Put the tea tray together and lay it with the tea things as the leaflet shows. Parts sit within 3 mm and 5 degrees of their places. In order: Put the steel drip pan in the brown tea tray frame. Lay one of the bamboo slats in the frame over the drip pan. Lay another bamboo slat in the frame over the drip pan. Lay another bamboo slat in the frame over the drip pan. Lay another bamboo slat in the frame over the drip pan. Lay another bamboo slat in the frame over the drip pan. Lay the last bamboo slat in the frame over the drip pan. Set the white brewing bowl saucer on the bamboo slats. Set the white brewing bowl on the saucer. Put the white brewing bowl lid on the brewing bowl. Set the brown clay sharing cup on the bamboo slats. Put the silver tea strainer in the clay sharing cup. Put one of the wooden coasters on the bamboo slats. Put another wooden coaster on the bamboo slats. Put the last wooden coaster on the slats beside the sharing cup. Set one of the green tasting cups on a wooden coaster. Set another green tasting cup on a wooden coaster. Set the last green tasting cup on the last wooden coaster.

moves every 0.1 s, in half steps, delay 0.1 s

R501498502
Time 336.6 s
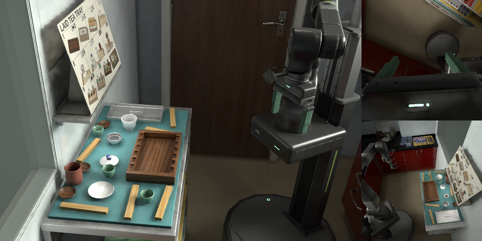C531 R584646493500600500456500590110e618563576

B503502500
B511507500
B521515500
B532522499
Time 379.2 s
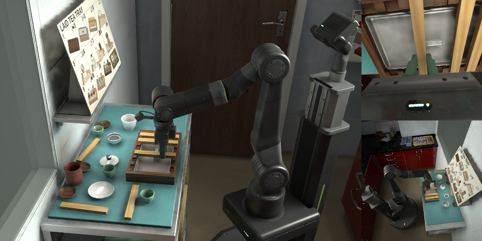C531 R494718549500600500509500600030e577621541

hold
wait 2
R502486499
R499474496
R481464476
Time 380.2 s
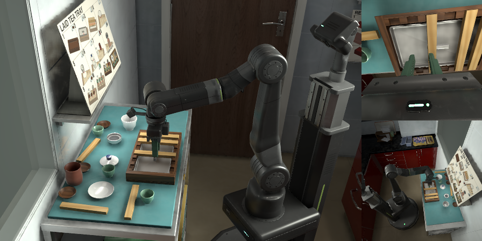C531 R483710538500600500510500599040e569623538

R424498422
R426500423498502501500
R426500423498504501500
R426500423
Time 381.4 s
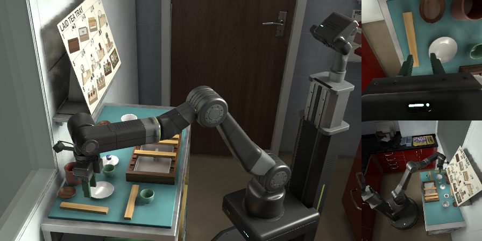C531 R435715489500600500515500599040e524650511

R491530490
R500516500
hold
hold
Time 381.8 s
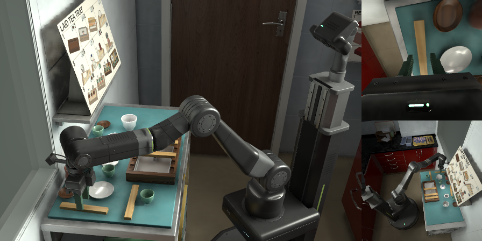C531 R433721487500600500515500599040e522652510

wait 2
R502506501
R502514501
R502518501
R502514501
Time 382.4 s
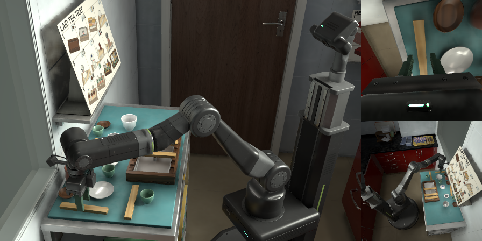C531 R433723487500600500515500599040e522652510

R502510501
R502506499
hold
hold
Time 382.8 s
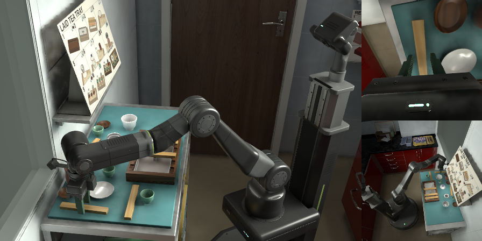C531 R433725487500600500515500599040e522652510

R501498502500500500460
hold
hold
R502498499
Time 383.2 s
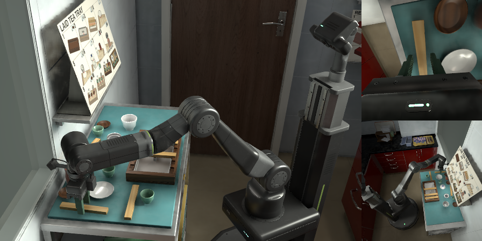C531 R433725487500600500515500599036e522652510

hold
hold
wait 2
R503486503
R510474507
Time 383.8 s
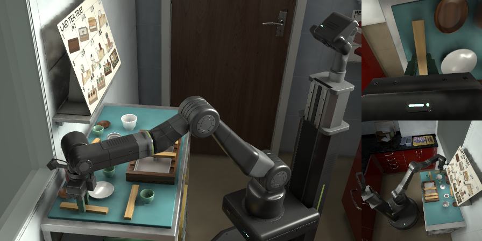C531 R433725487500600500515500599021e522652510

R532466524
R554468545500498500500
R571470559500496500500
R578476563
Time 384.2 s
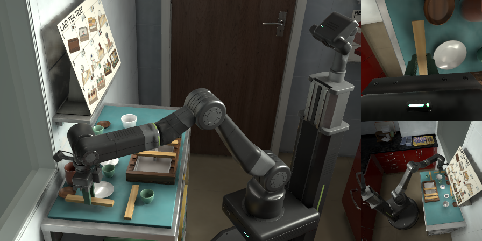C531 R441719494499600499514501599021e532642516

R580478565502498499500
R581480567
R581480567499498498500
R581482567499496498500
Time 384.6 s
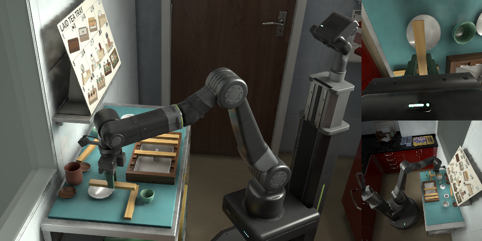C531 R458715508499600500513500599021e548631526

R582484569
R581484567502498499500
R577488561502498499500
R569492553500498500500
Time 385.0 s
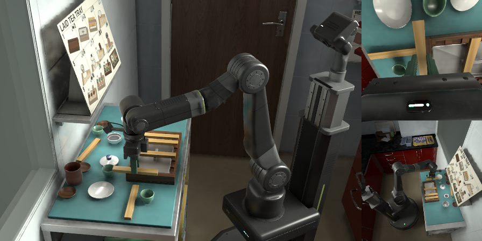C531 R475711522499600500511500599021e565624534

R549500540
R530506525
hold
R505500503
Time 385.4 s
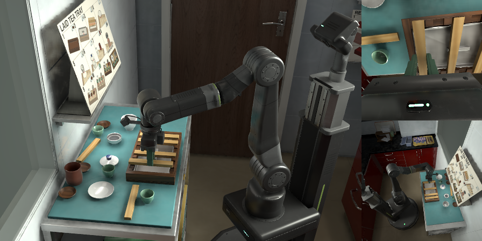C531 R485712529500600499510501599021e572622537

hold
R500498500500498500500
hold
hold
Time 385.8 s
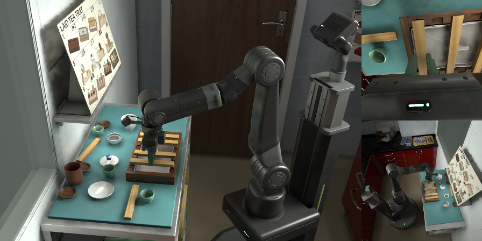C531 R484712530500600500509500600021e572622537

R500508500
R500514500
R500516500
R502512499
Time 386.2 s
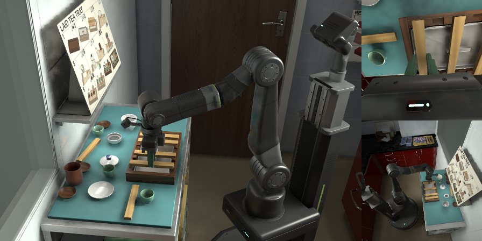C531 R484714530500600500509500600021e571622536

R502512499
R502512499
R502510499
R500508500
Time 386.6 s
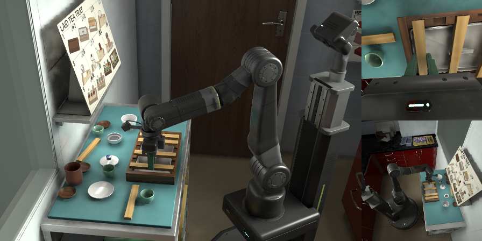C531 R484717529500600500509500600021e570623536

hold
hold
R502500499500500500515
R502500499500500500509
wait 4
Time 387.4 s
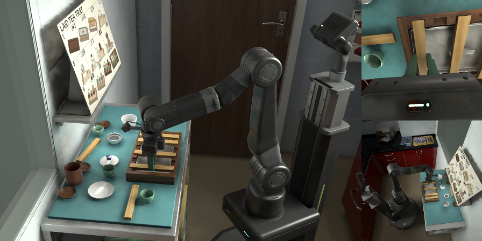C531 R484717529500600500509500600030e569623536

hold
R501500502
hold
hold
hold
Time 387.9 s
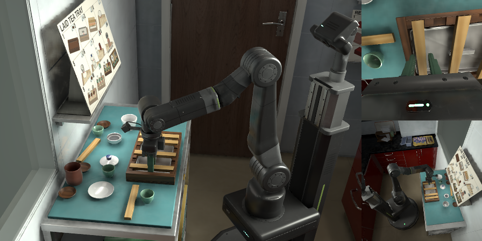C531 R484718530500600499509501600030e569623536

R502486499502502501500
R501476498502504501500
R499472490500514500500
R495474481498526501510
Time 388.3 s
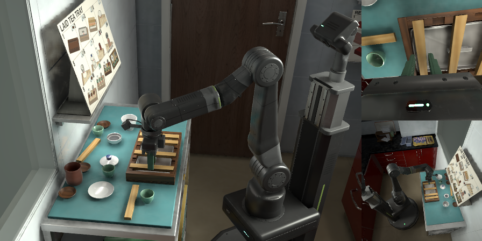C531 R484714529499600500514500599030e571622536

R490480472500534500500
R488486464500536500500
R487492460500538500500
R489494460500538500500
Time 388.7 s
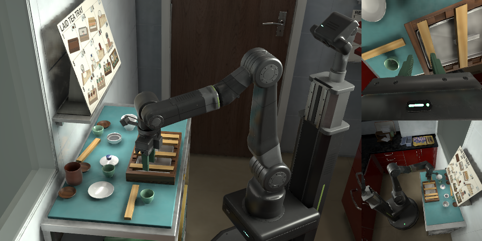C531 R481710521499600500540500592040e569623534

R489496461498538501500
R487496460498538501500
R487498460500538500500
R487498460500536500500
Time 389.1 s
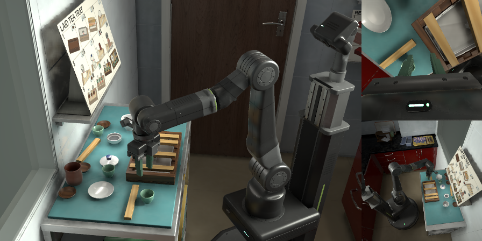C531 R478710513500600500564500577040e565624531

R487498462498536501500
R487498462498538501500
R489500460500538500500
R489502460500538500500
